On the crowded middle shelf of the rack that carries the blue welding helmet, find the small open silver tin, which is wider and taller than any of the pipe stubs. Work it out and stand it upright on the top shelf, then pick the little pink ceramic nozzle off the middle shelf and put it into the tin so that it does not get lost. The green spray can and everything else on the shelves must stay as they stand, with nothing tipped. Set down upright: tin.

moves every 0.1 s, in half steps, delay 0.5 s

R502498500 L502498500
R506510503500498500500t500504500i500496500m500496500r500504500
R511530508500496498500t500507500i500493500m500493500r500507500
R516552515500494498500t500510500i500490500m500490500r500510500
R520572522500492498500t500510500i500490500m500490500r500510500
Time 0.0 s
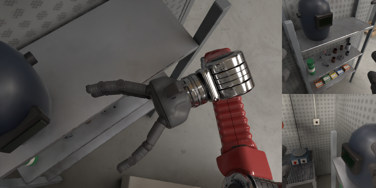C572 R497624270410518461460499592126t518426647i518574647m482574647r482426647e575685324 L460635166495537593600500506126t518574647i518426647m482426647r482574647e488678069

R526584525502490498500t500509500i500489500m500489500r500511500
R530590524503490496500t500507500i500489500m500489500r500511500
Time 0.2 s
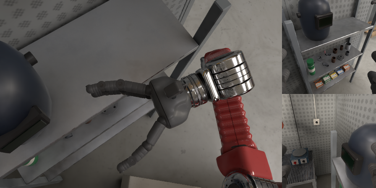C572 R497625270410518460460499592126t518427647i518573647m482573647r482427647e574686323 L460635167495537593600500506126t518574647i518426647m482426647r482574647e488678069

R534592525503492494500t500505500i500491500m500491500r500509500
R536594525503494494500t500505500i500496500m500496500r500504500
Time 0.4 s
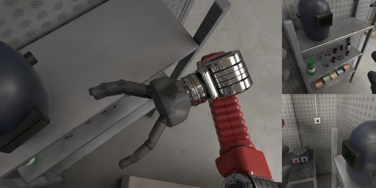C572 R498628271411519459458500591121t518431647i518568647m482568647r482432647e573689322 L460635167495537593600500505126t518574647i518426647m482426647r482574647e488678069

R536594523503496496500t500504500i500501500m500501500r500499500
R539596521501498496500t500511501i500477499m500477499r500523499e543576420
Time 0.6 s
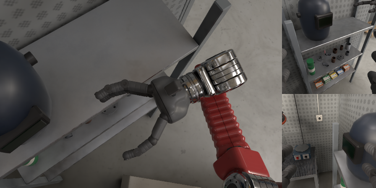C572 R501640274413519455454499589105t518439647i518560647m482560647r482440647e570707314 L460635167495537593600500505126t518574647i518426647m482426647r482574647e488678069

R539592519503500494500t500497500i500499500m500499500r500501500e574560428
R543590518503504494500t500499499i500500499m500500499r500500499e598546429
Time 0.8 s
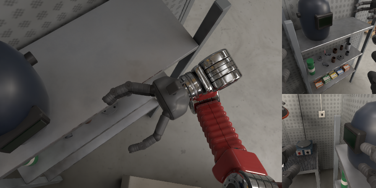C572 R504647276414520453452499588097t518442647i518555647m482555647r482445647e570713311 L460635167495537593600500505126t518574647i518426647m482426647r482574647e488678069

R547592519503508494500t500503500i500500499m500500499r500500499e598540418
R547592519503510494500t500502499i500505499m500505499r500495499e579536411
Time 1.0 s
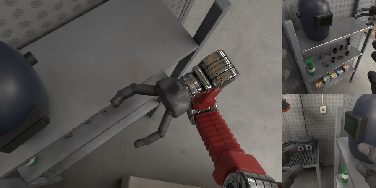C572 R508658279415522452450499587091t518445647i518553647m482553647r482447647e572723303 L460635167495537593600500505126t518574647i518426647m482426647r482574647e488678069

R543592518503512494500e584526408
R541590520503516494500e574518406
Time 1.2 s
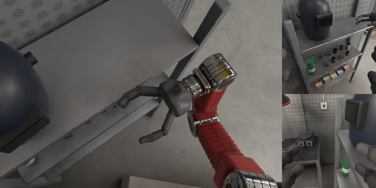C572 R513671282416523451450499587075t518451648i518542647m482542647r482458647e581734290 L460635167495537593600500505126t518574647i518426647m482426647r482574647e488678069

R542590524503522492500t500499500e551518399
R542590528504526491500e529516398
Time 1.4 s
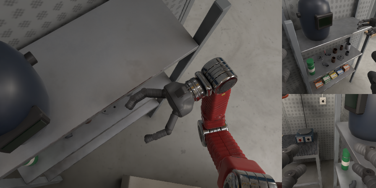C572 R517679283415524453452500588085t518447647i518548647m482548647r482452647e587737286 L460635167495537593600500505126t518574647i518426647m482426647r482574647e488678069

R534590535502530488500
R527588542502532488500
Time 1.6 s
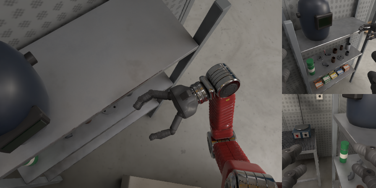C572 R522689285414526457455499589080t518450647i518547646m482547646r482453646e596741276 L460635167495537593600500505126t518574647i518426647m482426647r482574647e488678069

R520582548502534488500 L500498500
R513578553503534486500
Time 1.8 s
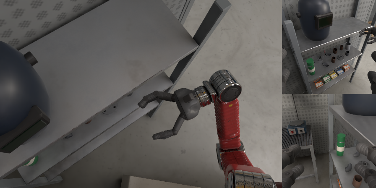C572 R527702289411529465464499593086t518449646i518551646m482551646r482449646e606744260 L460635167495537593600500505126t518574647i518426647m482426647r482574647e488678069

R507574560501534486500
R502570565500534488500e474508473
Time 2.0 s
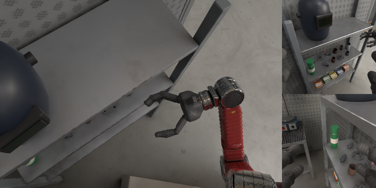C572 R531712293409533476474500597086t518449647i518551646m482551646r482449646e608745249 L460635167495537593600500505126t518574647i518426647m482426647r482574647e488678069

R498568569500536488500e467510482
R493564570499536486500e467510492
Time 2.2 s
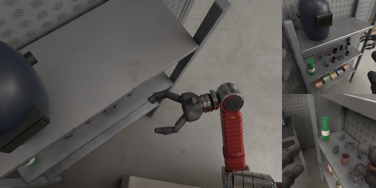C572 R533721298408537487486500599086t518449647i518551646m482551646r482449646e608746241 L460635167495537593600500505126t518574647i518426647m482426647r482574647e488678069

R493560574497536485500e465510504
R490558579496536487500e459510513
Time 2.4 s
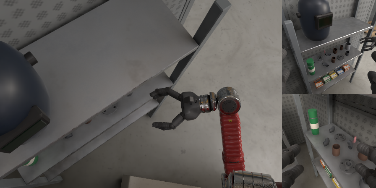C572 R534730305409541499499500600086t518449647i518551646m482551646r482449646e607747237 L460635166495537593600500505126t518574647i518426647m482426647r482574647e488678069

R487554581497534485500e455510522
R485550581495534485500e453508532
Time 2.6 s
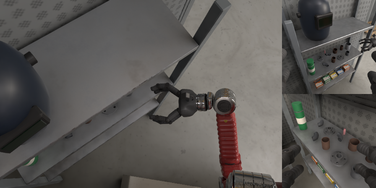C572 R534738313411545510511500599086t518449647i518551646m482551646r482449646e604748235 L460635167495537593600500506126t518574647i518426647m482426647r482574647e488678069

R485544585493534484500e450506542
R483540584491532484500e446504549
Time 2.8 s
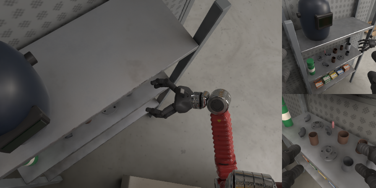C572 R533743319415549518521500598086t518449647i518551646m482551646r482449646e602748235 L460635166495537593600500506126t518574647i518426647m482426647r482574647e488678069

R481538584491530484500e443500555
R481536582489530484500e445496559
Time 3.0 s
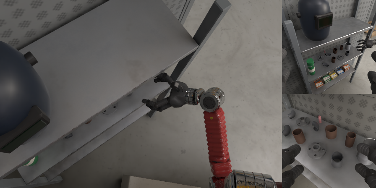C572 R532751330422555530536500593086t518449647i518551646m482551646r482449646e596750238 L460635167495537593600500506126t518574647i518426647m482426647r482574647e488678069

R480532576489526484500e447492557
R480530565490522488500e454490551
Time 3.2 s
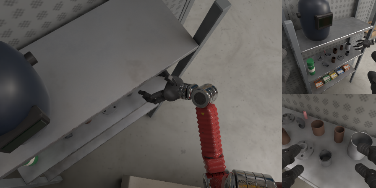C572 R531756337427558536545500589086t518449647i518551646m482551646r482449646e593750240 L460635166495537593600500506126t518574647i518426647m482426647r482574647e488678069

R485526548493514493500e477490538
R488522532497508495500e504492531
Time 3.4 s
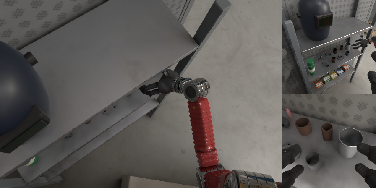C572 R529761346435564542554501584086t518449647i518551646m482551646r482449646e587751245 L460635167495537593600500506126t518574647i518426647m482426647r482574647e488678069

R493514517e515496519
R499506506500502500500e509500506
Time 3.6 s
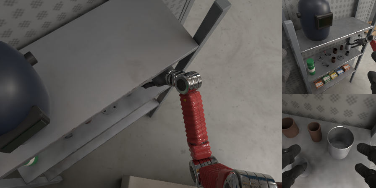C572 R527765355444569545563501578086t518449647i518551646m482551646r482449646e582750252 L460635166495537593600500506126t518574647i518426647m482426647r482574647e488678069

Re502500500
hold
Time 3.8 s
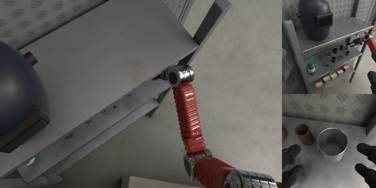C572 R525769361450573546568501573086t518449647i518551646m482551646r482449646e577749257 L460635167495537593600500506126t518574647i518426647m482426647r482574647e488678069

hold
hold
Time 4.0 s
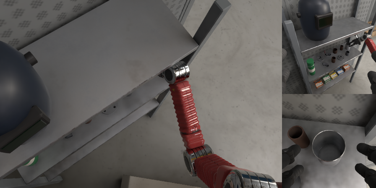C572 R524771365452574547570500572086t518449647i518551646m482551646r482449646e577748262 L460635167495537593600500506126t518574647i518426647m482426647r482574647e488678069

hold
R502496498
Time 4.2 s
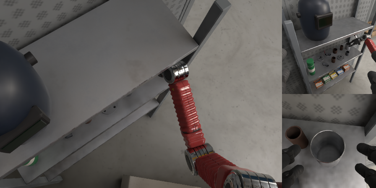C572 R524772365452574547570500571086t518449647i518551646m482551646r482449646e578748262 L460635167495537593600500506126t518574647i518426647m482426647r482574647e488678069

hold
hold
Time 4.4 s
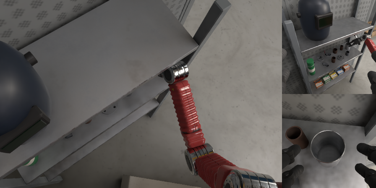C572 R524771365452574547570500571086t518449647i518551646m482551646r482449646e578748262 L460635167495537593600500505126t518574647i518426647m482426647r482574647e488678069

R500500500
R495510505
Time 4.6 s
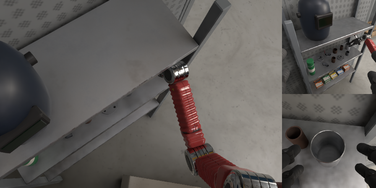C572 R524771365452574547570500571086t518449647i518551646m482551646r482449646e578748262 L460635167495537593600500505126t518574647i518426647m482426647r482574647e488678069

R488520510
R485528514
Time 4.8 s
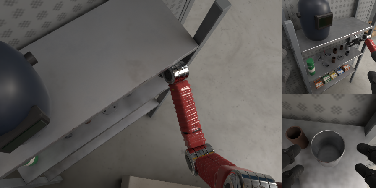C572 R524771365452574547570500571086t518449647i518551646m482551646r482449646e578748262 L460635167495537593600500505126t518574647i518426647m482426647r482574647e488678069

R483532515500500498500
R485532516
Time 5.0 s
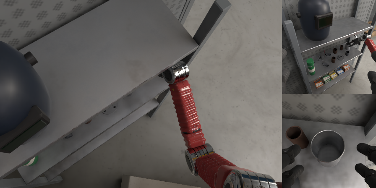C572 R524771365452574547570500571086t518449647i518551646m482551646r482449646e578748262 L460635167495537593600500505126t518574647i518426647m482426647r482574647e488678069

R485530514e484496509
R488526510e485498505
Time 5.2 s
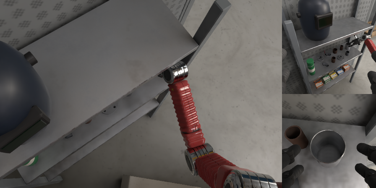C572 R523773365452574547570500571086t518449647i518551646m482551646r482449646e578748262 L460635166495537593600500506126t518574647i518426647m482426647r482574647e488678069

R490518508
R495510505
